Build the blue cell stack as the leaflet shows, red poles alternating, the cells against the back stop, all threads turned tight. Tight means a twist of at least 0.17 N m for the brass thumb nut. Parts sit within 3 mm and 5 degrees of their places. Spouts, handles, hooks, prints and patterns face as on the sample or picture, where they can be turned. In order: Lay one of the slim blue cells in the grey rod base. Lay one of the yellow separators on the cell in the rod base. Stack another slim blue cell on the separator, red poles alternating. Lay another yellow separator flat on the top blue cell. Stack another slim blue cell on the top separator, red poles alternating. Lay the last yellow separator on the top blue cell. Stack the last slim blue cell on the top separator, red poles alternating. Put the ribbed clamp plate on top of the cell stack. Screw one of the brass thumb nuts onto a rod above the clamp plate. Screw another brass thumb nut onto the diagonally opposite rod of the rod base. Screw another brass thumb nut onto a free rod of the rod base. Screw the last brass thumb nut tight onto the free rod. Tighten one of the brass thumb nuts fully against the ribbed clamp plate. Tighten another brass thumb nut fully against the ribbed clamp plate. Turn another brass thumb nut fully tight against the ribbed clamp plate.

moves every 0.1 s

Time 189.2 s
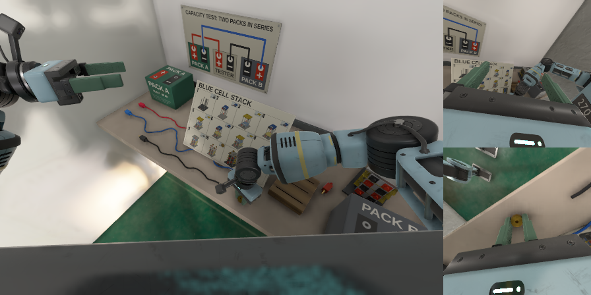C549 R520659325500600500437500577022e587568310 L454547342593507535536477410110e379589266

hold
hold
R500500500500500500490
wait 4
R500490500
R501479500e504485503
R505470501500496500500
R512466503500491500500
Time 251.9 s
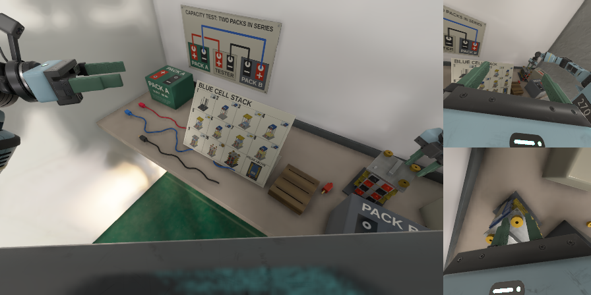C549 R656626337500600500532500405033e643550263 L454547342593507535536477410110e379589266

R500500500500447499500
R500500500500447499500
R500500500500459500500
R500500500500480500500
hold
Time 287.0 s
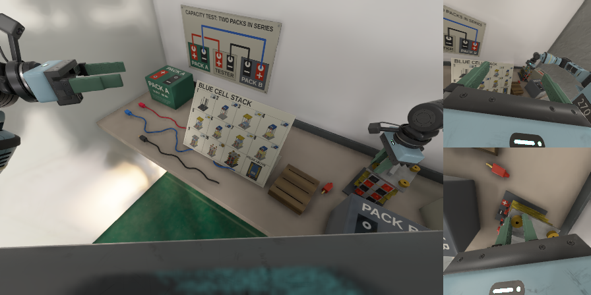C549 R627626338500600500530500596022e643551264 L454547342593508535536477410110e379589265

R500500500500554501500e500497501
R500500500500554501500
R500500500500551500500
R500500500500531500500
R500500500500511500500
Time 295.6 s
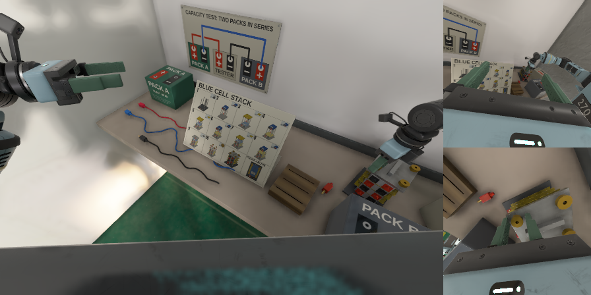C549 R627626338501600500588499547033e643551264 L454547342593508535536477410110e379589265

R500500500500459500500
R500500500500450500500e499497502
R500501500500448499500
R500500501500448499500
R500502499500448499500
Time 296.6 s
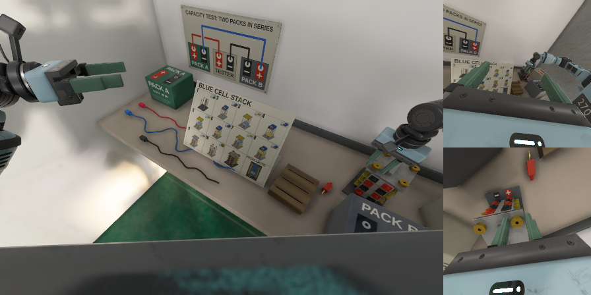C549 R627626338500600500429500570033e642551265 L454547342593508535536477410110e379589266

R500500500500448500500
R500500500500448500500
R500500500500449499500e500498501
R500500500500449499500
R499500500500448500500
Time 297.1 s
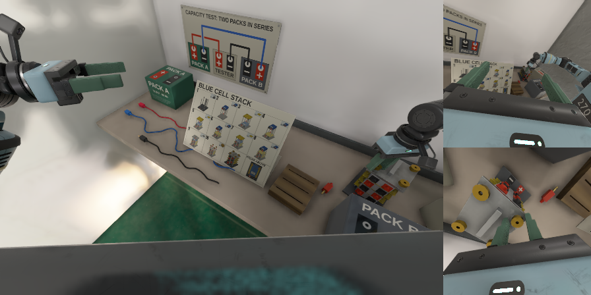C549 R627626338500600500402500480033e642550264 L454547342593508535536477410110e379589265

R500500500500448500500
R501500500501448499500
R500500500501448499500e500497500
R500500500500448499500
R500500501500448499500
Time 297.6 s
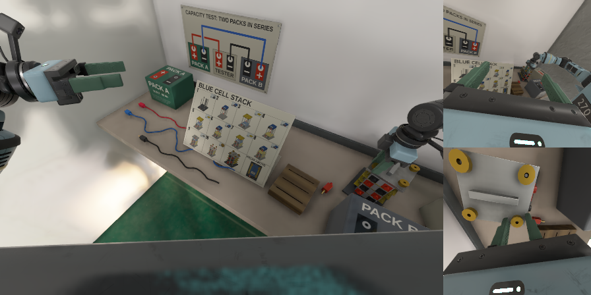C549 R627626338500600500462500407033e642550265 L454547342593507535536477410110e379589266

R500501500500448499500
R500500500500448500500
R500500500500448500500
R500500500500448500500e500497500
R500500500500449499500
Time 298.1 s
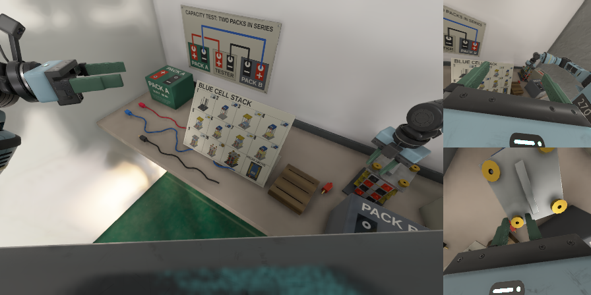C549 R627627338500600499556500417033e642551265 L454547342593507535536477410110e379589266

R500500500501448499500
R500500500501448500500
R501500500500448500500
R500500500500452499500
R500500500500470499500
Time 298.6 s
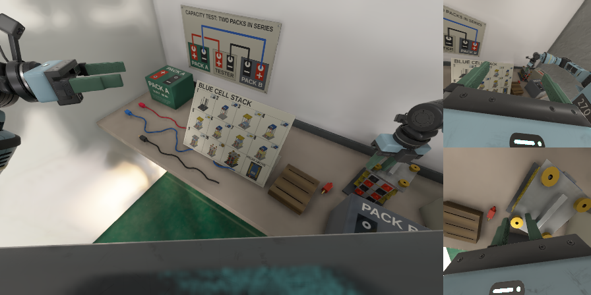C549 R627627338500600500600500490033e642551265 L454547342593507535536477410110e379589266

R500500500500489500500
hold
hold
hold
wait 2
R500500500500500500487
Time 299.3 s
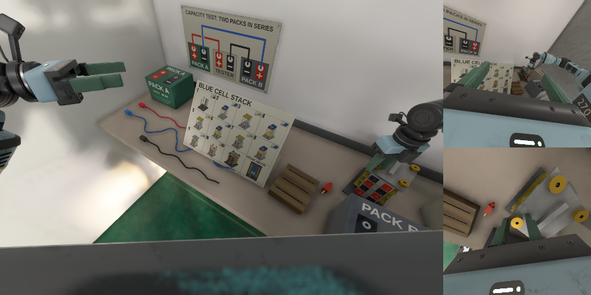C549 R627626338500600500600500508033e642551265 L454547342593508535536477410110e379589266

hold
hold
hold
R500500500500512500500e500496501
R500500500500534500500
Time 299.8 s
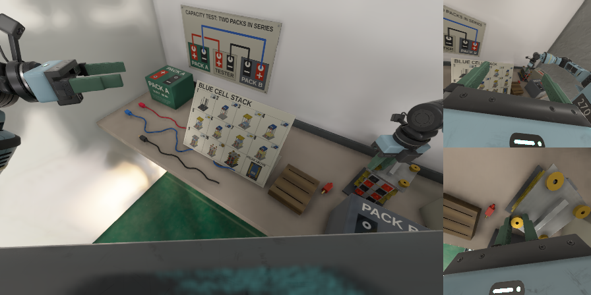C549 R627626338500600500600500494024e642550265 L454547342593508535536477410110e379589265

R500500500500549501500
R500500500500553501500
R500500500500553501500
R500500500500553501500
R499500500500553501500e500498501
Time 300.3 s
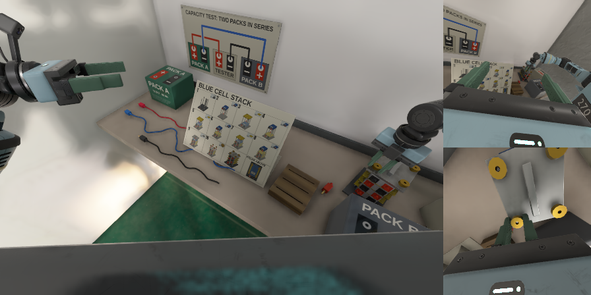C549 R627626338500600500549500413024e642551264 L454547342593507535536477410110e379589265

R499500500500553501500
R499500500500553501500
R499500500500553501500
R499500500500553501500
R499500500500553501500e499498502
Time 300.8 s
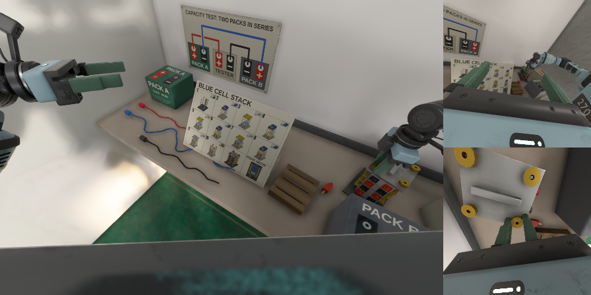C549 R627626338500600500453500412024e642551264 L454547342593508535536477410110e379589265

R499500500500553501500
R499500500500554501500
R499500500499554501500
R500500500499553501500
R500500501500553501500
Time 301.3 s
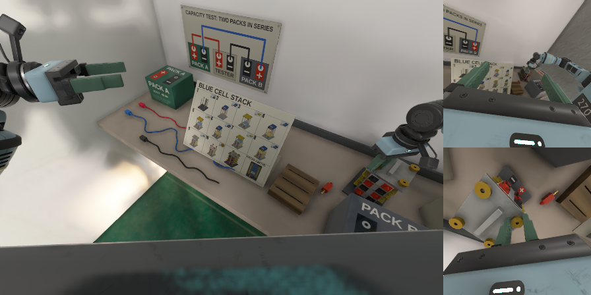C549 R627627338500600500402500482024e642551265 L454547342593508535536477410110e379589266

R500500501500553501500e500498500
R500500501500553501500
R500500501500554501500
R500500501501554501500
R500500501501553501500
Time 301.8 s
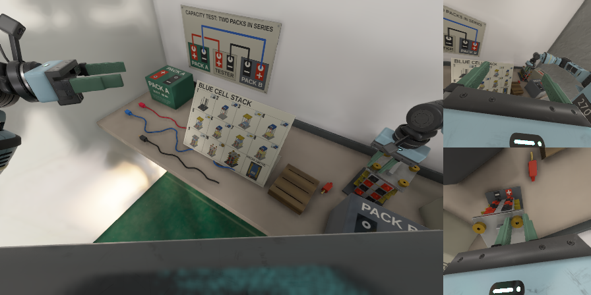C549 R627627338500600500440500580024e642551265 L454547342593507535536477410110e379589266

R500500500500553501500e500497500
R500500500500553501500
R500500500500541500500
R500500500500520500500
hold
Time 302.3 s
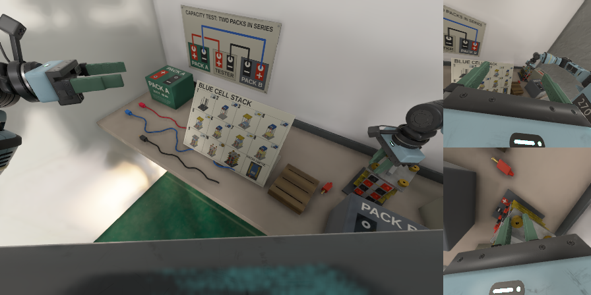C549 R627627339500600500503500600024e642551265 L454548342593508535536477410110e379589266

hold
R500500500500500500510
hold
hold
hold
R500500500500496500500
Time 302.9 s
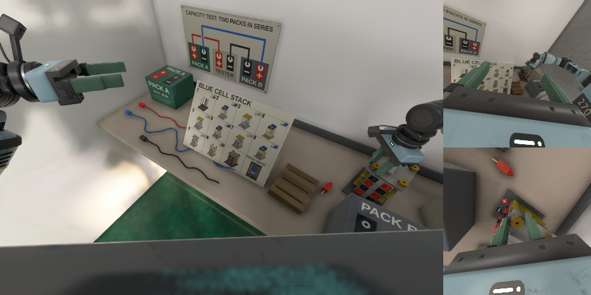C549 R627627338500600500504500600034e642551265 L454547342593507535536477410110e379589266

R500500500500479500500
R500500500500460500500
R500500500500451500500
R500500500501450499500
R500500500501450499500e501497500
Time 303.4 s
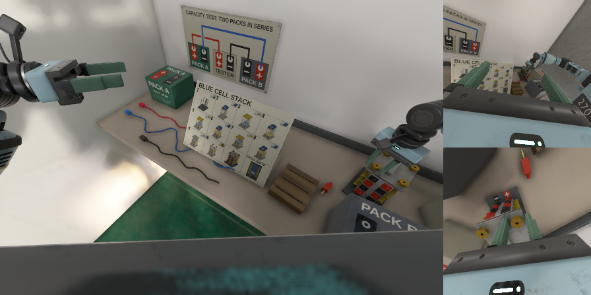C549 R627627339500600500439500579034e642551265 L454547342593508535536477410110e379589266

R500500500500450499500
R500499500500449500500
R500498500500449500500
R501500499500450499500
R500501500500450499500
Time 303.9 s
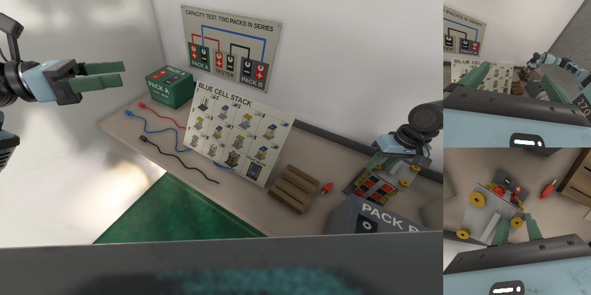C549 R627626338500600500400500496034e643551264 L454547342593508535536477410110e379589265

R500500500500450499500e499497501
R500500500500449500500
R500499501500449500500
R500502499500450499500
R500500501501450499500
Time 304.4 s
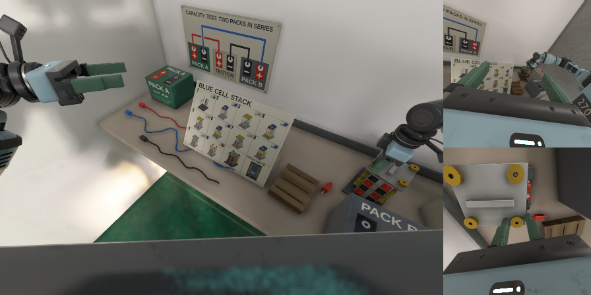C549 R627627338500600500445499416034e642551265 L454548342593508535536477410110e379590266

R500499500501450500500
R500500500500450500500e500497501
R500500500500449499500
R500499501500449499500
R500499500500450499500
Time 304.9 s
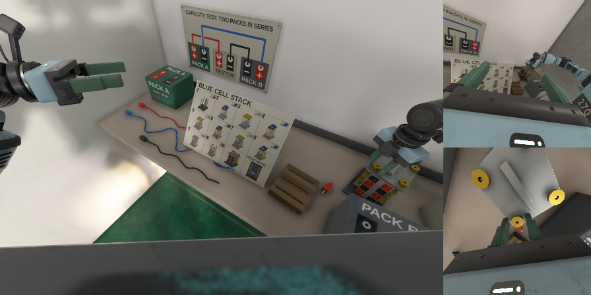C549 R627626338500600499537499407034e642550265 L454547342593507535536477410110e379589266

R500500499501450500500
R500500499500453500500
R500500500500471500500
R500500501500490500500
hold
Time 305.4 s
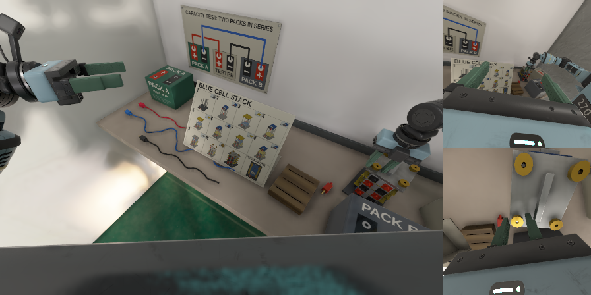C549 R627626338500600500585500447034e642551265 L454547342593508535536477410110e379589266

R500500500
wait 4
R500500500500500500487
hold
hold
hold
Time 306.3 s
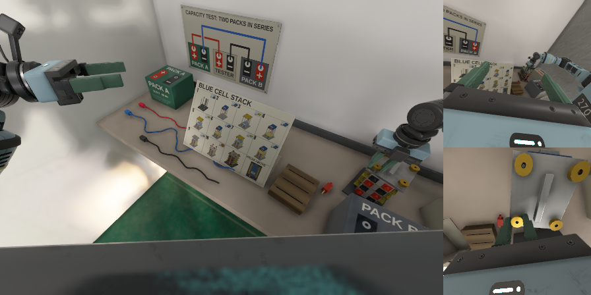C549 R627626338500600500585500447023e642551265 L454547342593507535536477410110e379589266

R500500500500510500500
R500500500500529500497e500497501
R500500500500542500500
R500500500500546500500
R500500500500546501500
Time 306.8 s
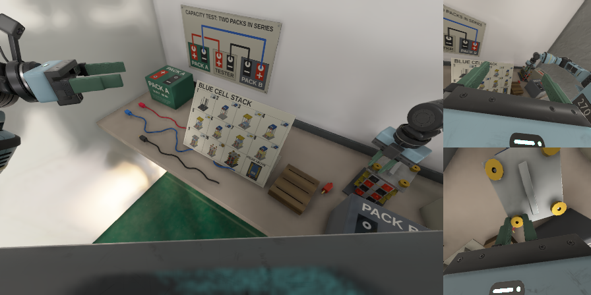C549 R627626338500600500545500411023e642550265 L454547342593507535536477410110e379589265

R500500500500547501500
R500500500500537500500
R500500500500518500500
hold
hold
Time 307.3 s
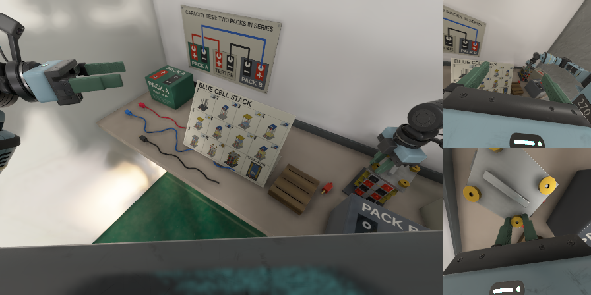C549 R627626338500600500496500400023e642551264 L454547342593507535536477410110e379589265

hold
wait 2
R500500500500522500500e500497501
R500500500500544501500
R500500500500551501500
R500500500499552501500
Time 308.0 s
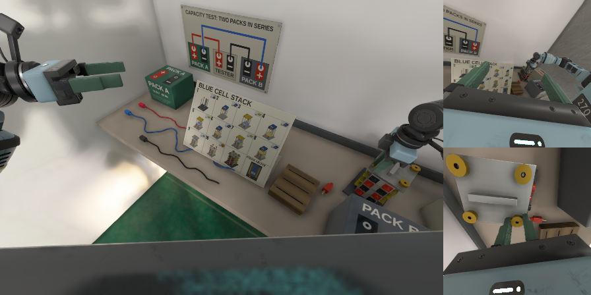C549 R627626338500600500440500420024e643550264 L454547342593507535536477410110e379589265

R500500500499552501500
R500500500500552500500e500498500
R500500500500552500500
R500500500500552501500
R500500500500552501500
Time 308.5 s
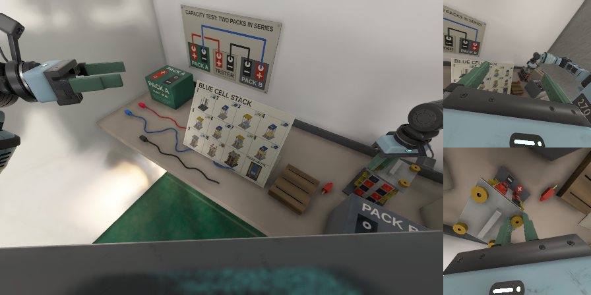C549 R627626338500600500400500505024e642550264 L454547342593508535536477410110e379589265

R500500500499553501500
R500500500499553501500e499498501
R500500500500549500500
R500500501500530500500
R500501500500511500500
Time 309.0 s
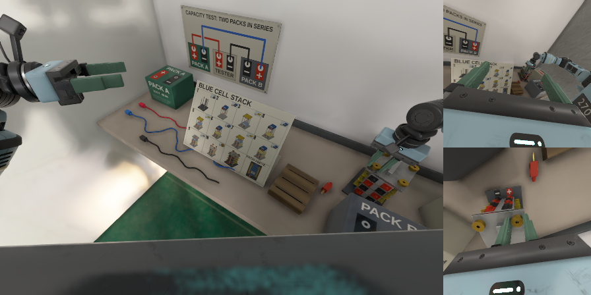C549 R627626339500600500430500571024e642551265 L454548342593508535536477410110e379590266

hold
hold
hold
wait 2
R500500500500500501490
hold
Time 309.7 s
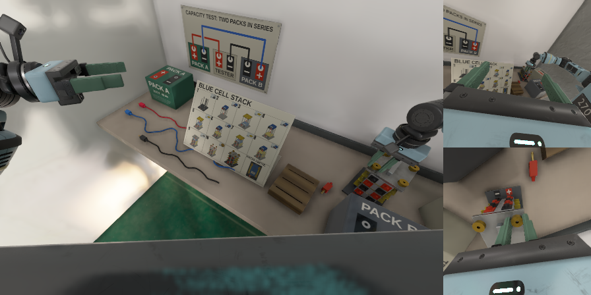C549 R627626339500600500431500572023e642551265 L454547342593507535536477410110e379590266

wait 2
R500502500
R500505500
R500507500500510500500
R500507500500528500500
R500507500500531501500
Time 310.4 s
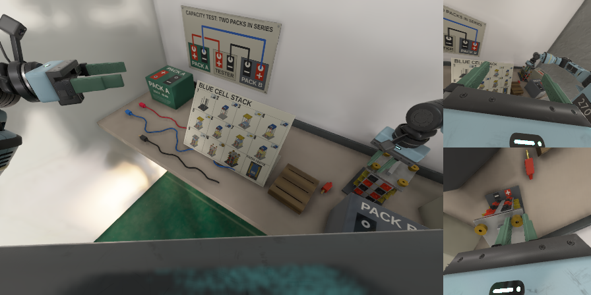C549 R627627339500600500445500584023e642551266 L454548343593507535536477410110e379590266

R500507500500517501500
hold
hold
hold
hold
hold
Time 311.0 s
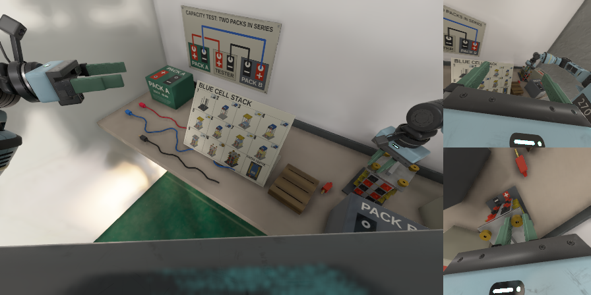C549 R627627339500600500458500591023e642551266 L454548342593507535536477410110e379590266

R500507500500519500500
R500507500500535501500
R500507500500526501500
R500507500500511500500
hold
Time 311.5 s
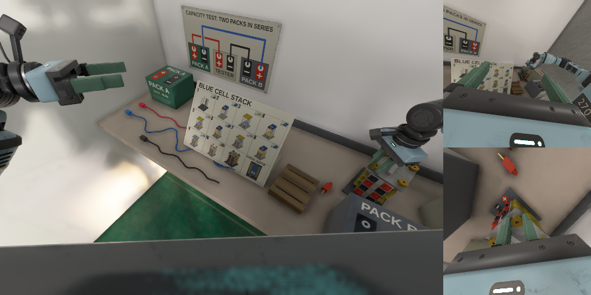C549 R627627339500600500489500599023e642551265 L454548342593507535536477410110e379590266

hold
hold
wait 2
R500507500500519501500e500498502
R500507500500534501500
R500507500500526501500
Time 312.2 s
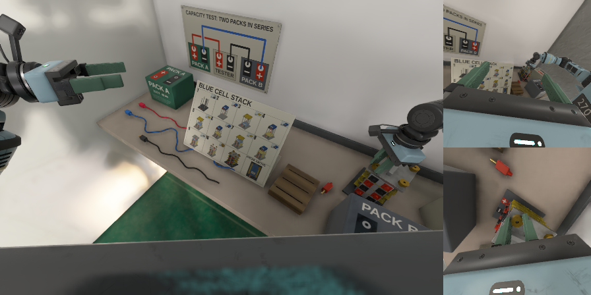C549 R627626338500600500514500599023e643550265 L454547342593507535536477410110e379589266

hold
hold
R500507500500502500500
hold
hold
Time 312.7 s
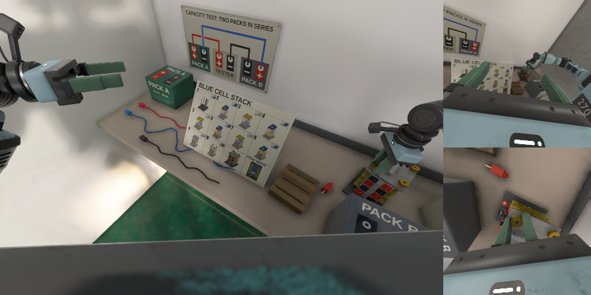C549 R627626338500600500523500597023e643550265 L454547342593507535536477410110e379589266

hold
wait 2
R500507500500519500500
R500507500500535500500
R500506500500527500500
hold
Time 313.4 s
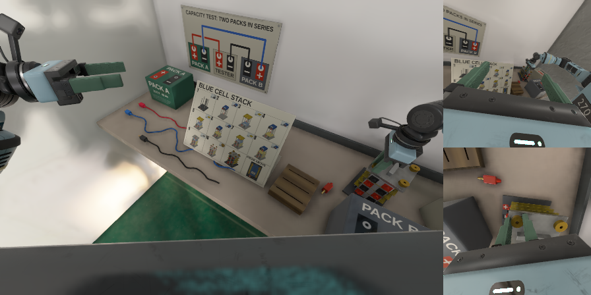C549 R627627338501600501551499586023e643551265 L454547342593507535536477410110e379589266

hold
hold
hold
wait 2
R501505500499518501500
R501505500499534501500
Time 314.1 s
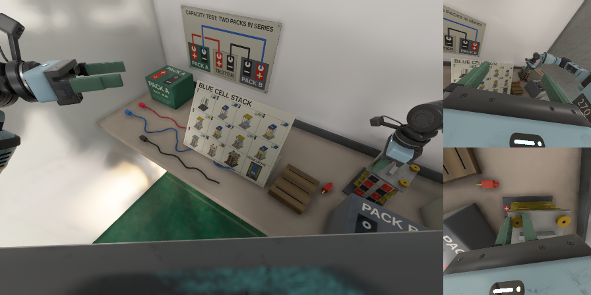C549 R627627338500600500568500573022e643551265 L454547342593507535536477410110e379589266

R500505500500525500500
hold
R501505500500503500500
hold
hold
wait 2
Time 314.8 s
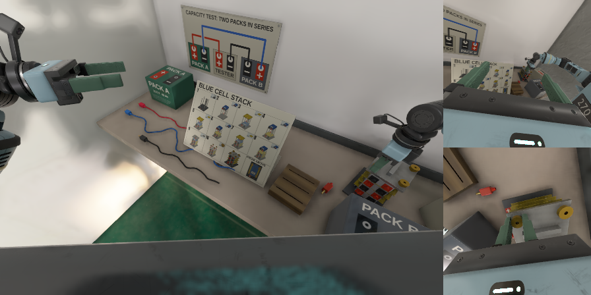C549 R627627338500600500578500563022e643551265 L454547342593507535536477410110e379589266

hold
R501503500
R501501500
R500500500
hold
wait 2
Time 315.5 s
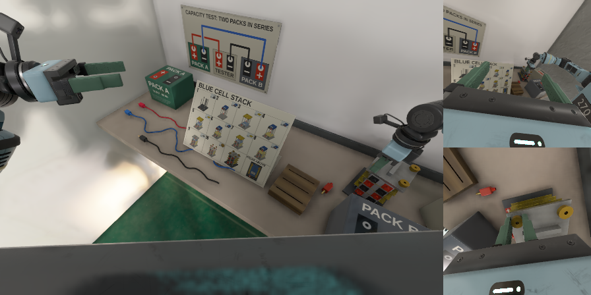C549 R627627338500600500578500563022e642551264 L454547342593507535536477410110e379589265

R501500500500501500511
hold
hold
hold
R499501500500497500500
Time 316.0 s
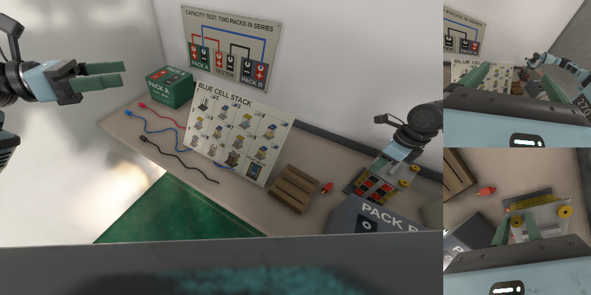C549 R627627338500600500578500562033e642551264 L454547342593507535536477410110e379589266

R499501500500481500500
R500500500500463499500e500497501
R500500500500455499500
R500500500500454500500
R500500499500455500500
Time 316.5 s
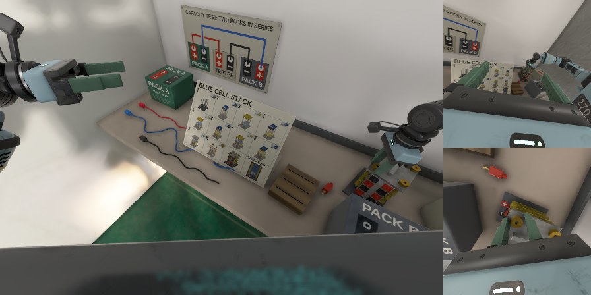C549 R627626338500600500518500598033e643551264 L454547342593507535536477410110e379589265

R500500499500454499500
R500500500500454499500
R500500500500454500500e499497502
R500500500500454500500
R500500501500458500500
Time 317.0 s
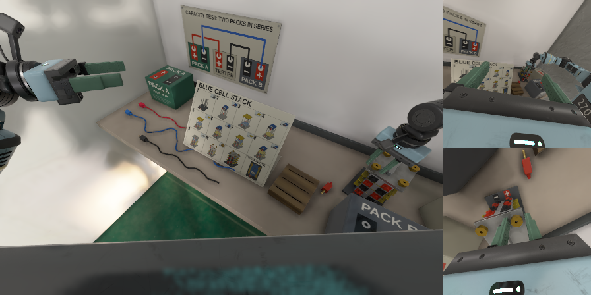C549 R627626339500600501437499578033e642550265 L454547342593507535536477410110e379589266

R500502499500474499500
R500500500500490500500
hold
hold
R500500500500501500483
hold
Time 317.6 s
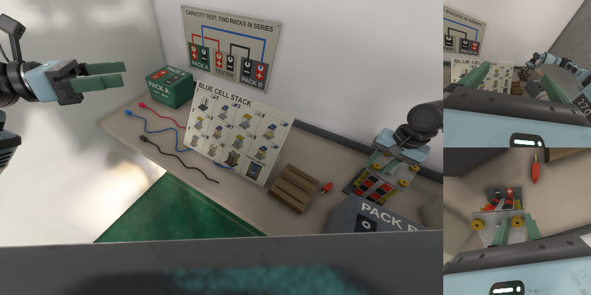C549 R627627338499600500426500567033e642551265 L454547342593507535536477410110e379589266

hold
hold
hold
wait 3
R500501500
R500503500500500500492
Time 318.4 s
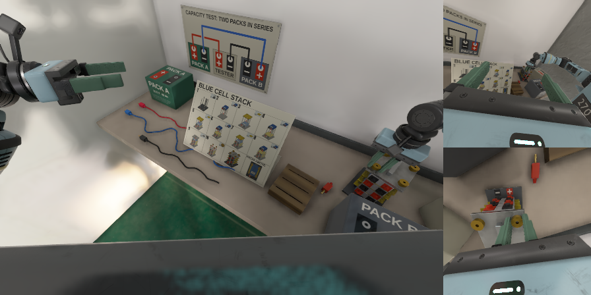C549 R627627338499600500426500567023e642551265 L454547342593507535536477410110e379589266

R500506500500503500500
R500507500500518500500
R500507500500531500500
R500506500500524501500
R500506500500511501500
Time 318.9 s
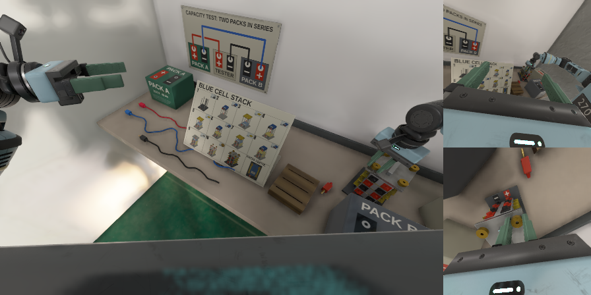C549 R627627339500600500449500586022e642551265 L454548342593507535536477410110e379590266

hold
hold
hold
hold
hold
R500506500500520501500
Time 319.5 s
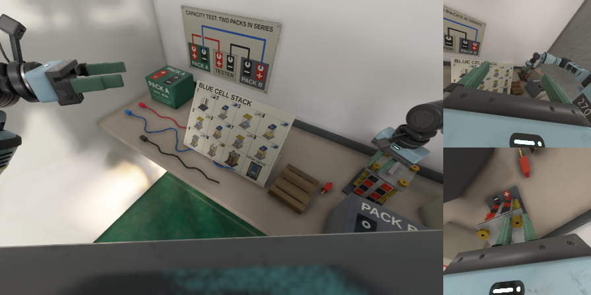C549 R627627339500600500454500589022e642551265 L454547342593507535536477410110e379590266

R500506500500535501500
R500506500500526501500
R500506500500511500500
hold
hold
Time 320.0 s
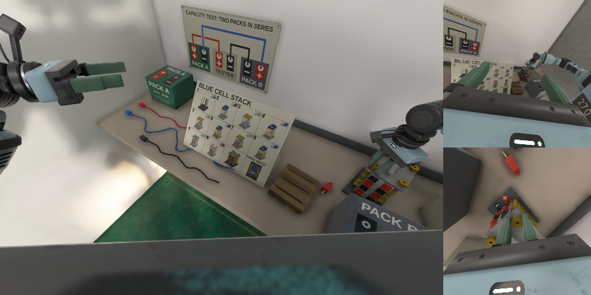C549 R627627339501600500481500598022e642551265 L454547342593507535536477410110e379589266

hold
hold
hold
R500506500500520501500e500498501
R500506500500535501500
R500506500500527501500
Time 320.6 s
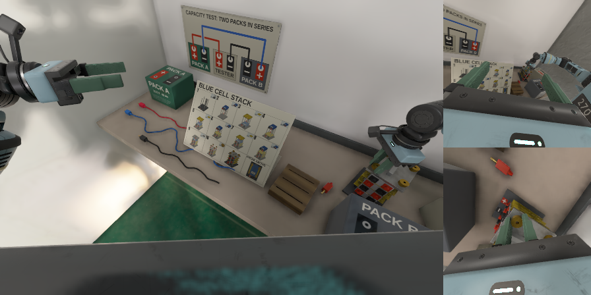C549 R627627338501600500510500600022e643551265 L454547342593507535536477410110e379589266

hold
hold
R500505500500503500500
hold
hold
hold
